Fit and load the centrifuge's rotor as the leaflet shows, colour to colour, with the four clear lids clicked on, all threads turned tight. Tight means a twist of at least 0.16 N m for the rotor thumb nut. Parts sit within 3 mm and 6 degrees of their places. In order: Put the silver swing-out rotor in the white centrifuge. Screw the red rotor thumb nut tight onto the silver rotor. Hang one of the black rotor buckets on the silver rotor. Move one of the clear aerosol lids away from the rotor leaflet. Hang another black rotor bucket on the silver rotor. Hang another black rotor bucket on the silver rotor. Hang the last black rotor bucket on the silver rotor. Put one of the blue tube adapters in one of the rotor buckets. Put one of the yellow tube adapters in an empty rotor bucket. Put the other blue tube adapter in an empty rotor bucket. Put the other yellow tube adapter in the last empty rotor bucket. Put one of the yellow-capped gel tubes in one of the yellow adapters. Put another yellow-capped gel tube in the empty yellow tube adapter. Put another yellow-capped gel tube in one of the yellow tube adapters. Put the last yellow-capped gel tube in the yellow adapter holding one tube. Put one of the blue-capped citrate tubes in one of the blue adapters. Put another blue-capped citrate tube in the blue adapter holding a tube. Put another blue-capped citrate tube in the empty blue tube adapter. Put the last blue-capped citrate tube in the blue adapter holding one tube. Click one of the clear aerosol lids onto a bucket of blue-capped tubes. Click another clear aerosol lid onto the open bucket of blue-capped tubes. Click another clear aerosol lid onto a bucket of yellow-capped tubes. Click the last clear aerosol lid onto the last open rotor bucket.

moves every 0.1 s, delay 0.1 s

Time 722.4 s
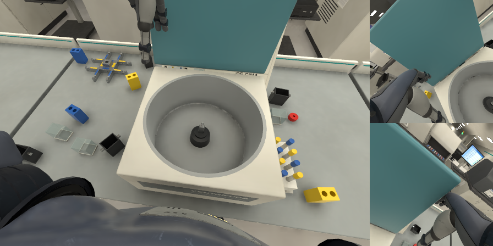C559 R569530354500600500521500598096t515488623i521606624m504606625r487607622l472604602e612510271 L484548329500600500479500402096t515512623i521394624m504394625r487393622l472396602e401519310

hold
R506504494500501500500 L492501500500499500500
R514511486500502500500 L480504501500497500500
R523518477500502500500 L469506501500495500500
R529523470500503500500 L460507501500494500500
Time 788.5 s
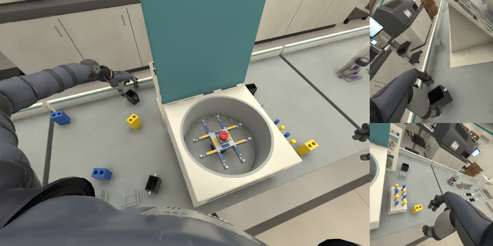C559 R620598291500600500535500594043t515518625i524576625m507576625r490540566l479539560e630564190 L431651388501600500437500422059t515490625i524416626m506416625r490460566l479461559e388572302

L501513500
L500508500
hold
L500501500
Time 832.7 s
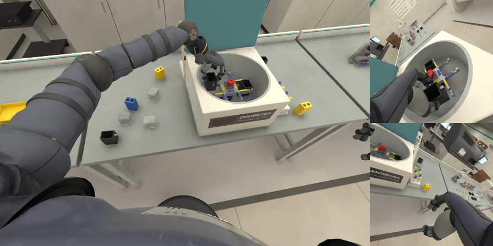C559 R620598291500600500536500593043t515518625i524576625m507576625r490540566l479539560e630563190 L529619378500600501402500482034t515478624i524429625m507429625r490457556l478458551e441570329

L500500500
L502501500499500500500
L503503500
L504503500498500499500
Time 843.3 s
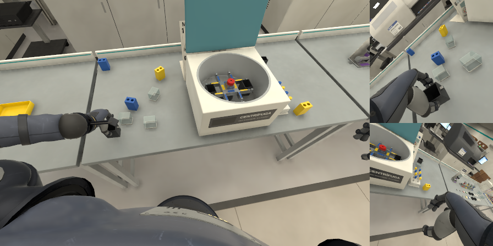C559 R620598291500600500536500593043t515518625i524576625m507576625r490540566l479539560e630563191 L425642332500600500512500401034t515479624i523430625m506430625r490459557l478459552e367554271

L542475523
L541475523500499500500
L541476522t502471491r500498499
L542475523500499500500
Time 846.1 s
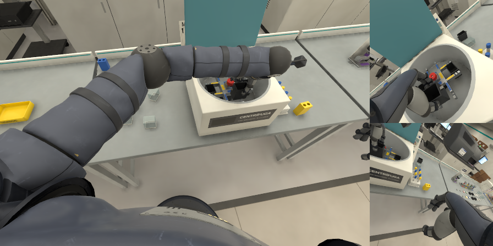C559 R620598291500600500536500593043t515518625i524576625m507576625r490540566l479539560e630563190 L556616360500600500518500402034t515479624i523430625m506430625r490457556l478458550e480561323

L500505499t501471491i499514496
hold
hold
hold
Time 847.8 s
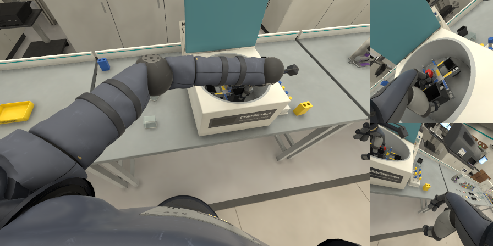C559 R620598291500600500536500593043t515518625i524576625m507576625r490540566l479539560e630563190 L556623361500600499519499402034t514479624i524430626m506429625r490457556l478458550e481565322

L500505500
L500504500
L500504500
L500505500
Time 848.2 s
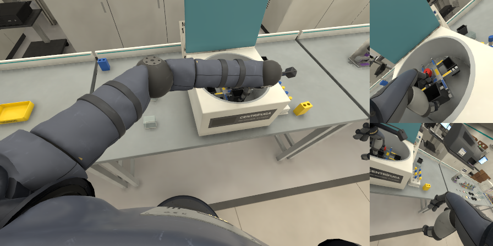C559 R620598291500600500536500593043t515518625i524576625m507576625r490540566l479539560e630563190 L556625361500600499519499402034t514479624i524430626m506429625r490457556l478458550e481567321

L499505499
L500505499
L500505500
L500505500
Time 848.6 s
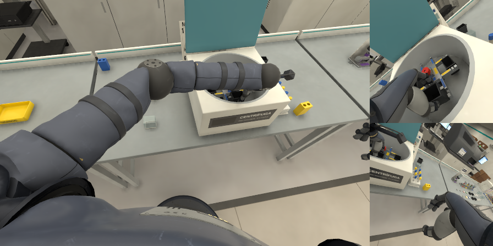C559 R620598291500600500536500593043t515518625i524576625m507576625r490540566l479539560e630563190 L556628361500600499519499402034t514479624i524430626m506429625r490457556l478458550e482568321

L500505500
L500504500
L499504500
L499505500
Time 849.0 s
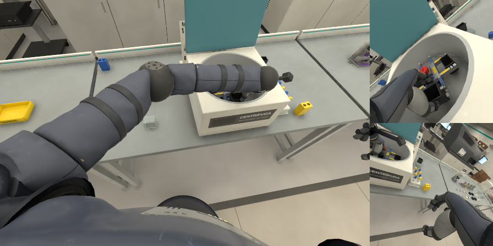C559 R620598291500600500536500593043t515518625i524576625m507576625r490540566l479539560e630563190 L556630361500600499519499402034t514479624i524430626m506429625r490457556l478458550e482569320

L499505500
L500505499
L500505499
L500505500
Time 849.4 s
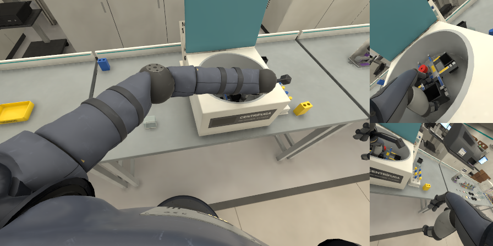C559 R620598291500600500536500593043t515518625i524576625m507576625r490540566l479539560e630563190 L556632361500600499519499402034t514479624i524430626m506429625r490457556l478458550e482571320

L500505500
L500505500e502509497
L500504500
L499505500t505471491i498514496m500513496
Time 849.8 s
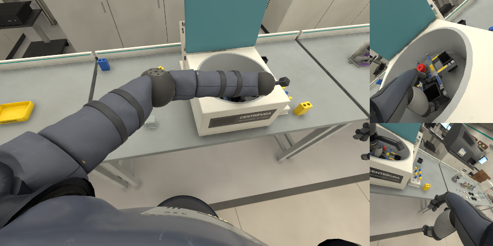C559 R620598291500600500536500593043t515518625i524576625m507576625r490540566l479539560e630563190 L556635361500600499519499402034t514479624i524430626m506429625r490457556l478458550e482574319

L500505500
L500505500
hold
hold
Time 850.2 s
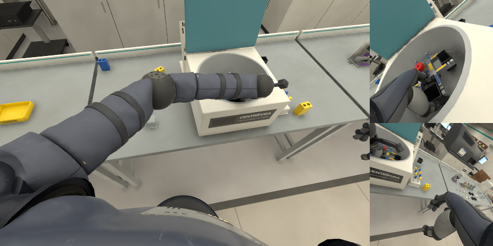C559 R620598291500600500536500593043t515518625i524576625m507576625r490540566l479539560e630563191 L556637361500600499519499402034t515479624i524430625m506429625r490457556l478458550e483575319

hold
L499500500t502485497i499507498m500507498
L499498500t500499500i500500501m500501500
L499497501t500501500i500499500m500499500
L500495500t500502500i500498500m500497500
L500487500t500503500i500496500m500496500
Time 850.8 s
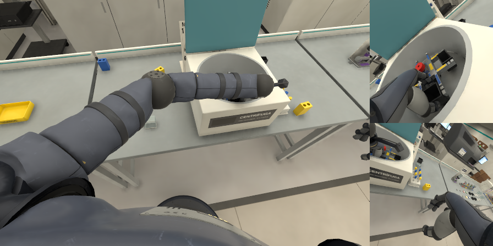C559 R620598291500600500536500593043t515518625i524576625m507576625r490540566l479539560e630563190 L556636361500600499519499402038t515481625i524428626m506428626r490457556l478458550e482574319

L499478500t500506500i500492500m500493500r500501502l500501501
L493468500t500505500i500494500r500504504l501502505
L486462501t500502500r500501505l500501504
L472462502499499500500r500501503l501502504e471480517
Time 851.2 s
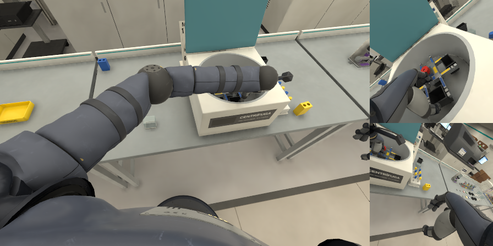C559 R620598291500600500536500593043t515518625i524576625m507576625r490540566l479539560e630563190 L555627361500600499519499402050t515486625i524421626m506422626r490458558l478459552e480571321

L461466502i499500500r500499504l501501504
L455469503500499501500l501501504
L452471503r500500503
L451475501500499500500r500500502l500500502
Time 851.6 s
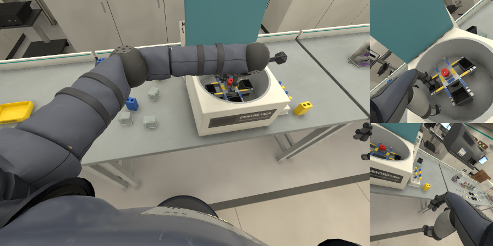C559 R620598291500600500536500593043t515518625i524576625m507576625r490540566l479539560e630563190 L537610362500600499521500402051t515486624i524421626m506421626r490459563l479461558e459562329

L450478499e450490505
L448483496r500501501e450490502
L446487494r500501501e449493498
L446492491e449497494
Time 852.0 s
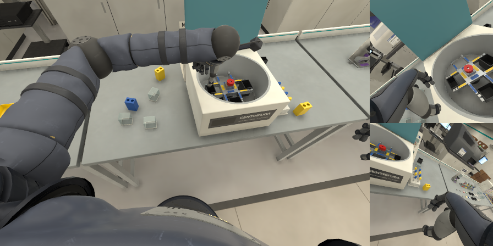C559 R620598291500600500536500593043t515518625i524576625m507576625r490540566l479539560e630563190 L518602362500600500521500402051t515486625i523421626m506421626r490459565l479461560e442560331

L446496490e449497490
L446500488
L447502487
L447503486500501501500
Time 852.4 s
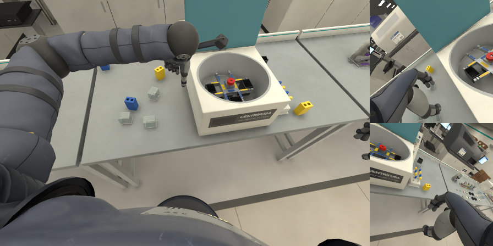C559 R620597291500600500536500593043t515518625i524576625m507576625r490540566l479539560e630563191 L491599357500600500521500402051t515486625i523421626m506421626r490460566l479461560e413558324

L447503485500502501500
L448502485499502500500
L448502485499503500500e450493460
L447500485500504501500e449489453
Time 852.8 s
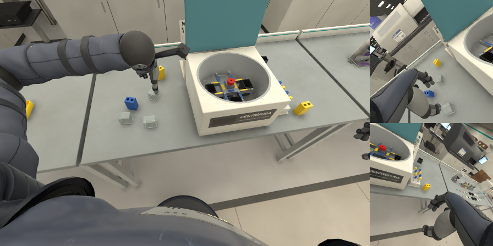C559 R620597291500600500536500593043t515518625i524576625m507576625r490540566l479539560e630563191 L471600351500600500519500402051t515486625i523421626m506421626r490460566l479461560e396558314

L447499484500505501500
L447498484500506500500
L448496485500507500500
L448495485500507500500
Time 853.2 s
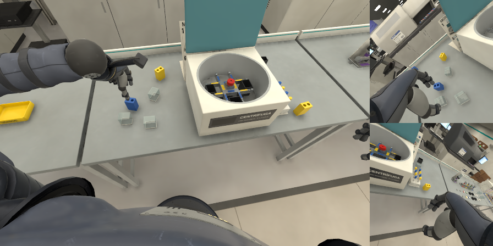C559 R620598291500600500536500593043t515518625i524576625m507576625r490540566l479539560e630563190 L448601344500600500511500401051t515486625i523421626m506421626r490460566l479461560e375554290

L448494484500508500500
L451494485500508500500
L457495487500506500500
L466497490500505500500
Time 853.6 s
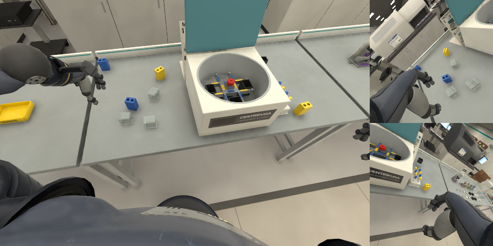C559 R620598291500600500536500593043t515518625i524576625m507576625r490540566l479539560e630563191 L426598338500600500500500400051t515486625i523421626m506421626r490460566l479461560e364548260

L476499494500504500500e499497470
L487500497
hold
hold
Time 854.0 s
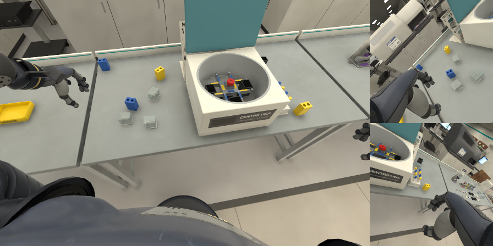C559 R620598291500600500536500593043t515518625i524576625m507576625r490540566l479539560e630563191 L415598335500600500494500400051t515486625i523421626m506421626r490460566l479461560e364545246

hold
B501500499
B509500490
B523499475
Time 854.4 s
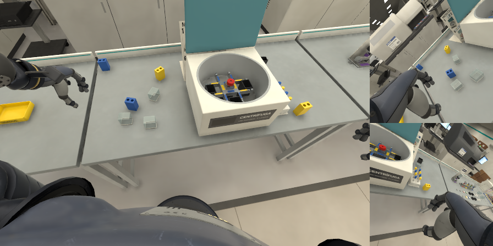C559 R620598291500600500536500593043t515518625i524576625m507576625r490540566l479539560e630563191 L415598334500600500494500400051t515486625i523421626m506421626r490460566l479461560e364545246

L502502504 B538499458
R503503505 B549498448
L503502506 B553497444
L502500502 B550497446
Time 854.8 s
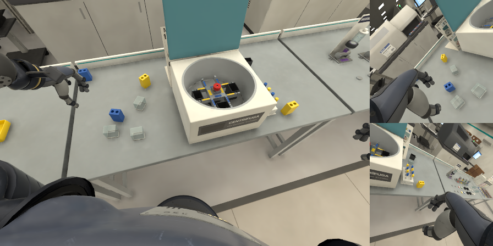C558 R620598291500600500536500593043t515518625i524576625m507576625r490540566l479539560e631563191 L415598335500600501494501400051t515486625i523421626m506421626r490460566l479461560e364546247

B541498457
B528499472
L498498495 B513500490
R497498498 L497499495 B509500508
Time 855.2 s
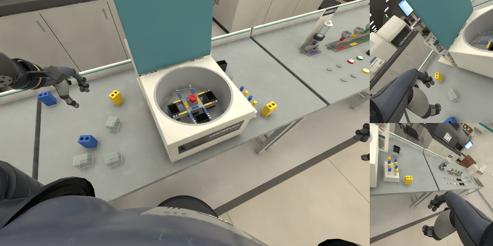C559 R620598290499600499536501593043t515518625i524576625m507576625r490540566l479539560e629563189 L415598334500600500494500400051t515486625i523421626m506421626r490460566l479461560e363545245

B520500526
L498500500500500500500 B536501542
B548502555
R501503510 L501503509 B554503563
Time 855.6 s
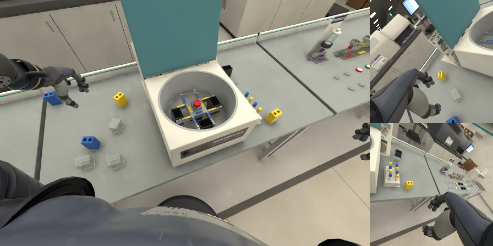C558 R620597292500600501536499593043t515518625i524576625m507576625r490540566l479539560e631563193 L415597335500600501494501400051t515486625i523421626m506421626r490460566l479461560e364546249

L499502503 B556503564
B553503560
B546502551
B534501538
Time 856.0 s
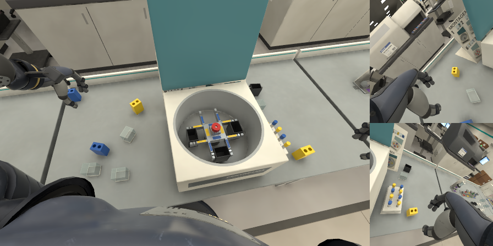C559 R620598291500600499536501593043t515518625i524576625m507576625r490540566l479539560e631562195 L414598334500600500494500400051t515486625i523421626m506421626r490460566l479461560e364545245

R501500498 L502499499 B519501522
hold
R500498493 L500497495
hold
